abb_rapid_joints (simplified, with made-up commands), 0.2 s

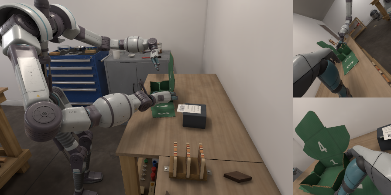R joints 42 49 -55 100 77 -15 46, 671 -84 43, 2 88 -47, 100 -2 1, 119, tips 22 -22 147, 30 140 148, 6 138 149. L joints 48 55 -38 80 119 -71 -97, 680 348 84, 26 -34 -90, 10 94 -33, 85, tips 21 14 152, 21 -128 153, 9 -55 93. Torso joints 552. Base. Camera 584 -1106 559, -1 89 -45, 100 -2 -6
T_ROB_R: MoveAbsJ [41.8,49.4,-55.1,100.2,77.4,-15.2,46.3], v10, fine, tool0;
T_ROB_R: g_MoveTo 119.0;
T_ROB_R: Set_thumb [22.1,-22.0,146.7];
T_ROB_R: Set_index [29.8,140.3,147.6];
T_ROB_R: Set_middle [6.5,138.3,149.1];
T_ROB_L: MoveAbsJ [47.9,55.3,-37.9,80.3,119.3,-71.5,-97.5], v10, fine, tool0;
T_ROB_L: g_MoveTo 84.5;
T_ROB_L: Set_thumb [21.2,13.7,151.8];
T_ROB_L: Set_index [21.2,-127.7,153.3];
T_ROB_L: Set_middle [8.7,-54.7,93.3];
Set_torso [551.9];
Set_base [0.0,0.0,0.0];

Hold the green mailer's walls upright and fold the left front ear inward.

T_ROB_R: MoveAbsJ [41.5,49.5,-54.9,100.6,76.7,-15.3,47.0], v20, fine, tool0;
T_ROB_R: Set_thumb [22.0,-19.7,147.5];
T_ROB_R: Set_index [30.8,137.3,148.6];
T_ROB_R: Set_middle [6.5,138.1,148.6];
T_ROB_L: MoveAbsJ [47.9,55.4,-37.9,80.4,119.3,-71.5,-97.4], v10, fine, tool0;
T_ROB_L: g_MoveTo 84.2;
T_ROB_L: Set_thumb [21.3,14.0,152.1];
T_ROB_L: Set_index [21.2,-129.3,153.4];
T_ROB_L: Set_middle [8.7,-54.7,93.4];
Set_base [-0.1,0.1,0.0];
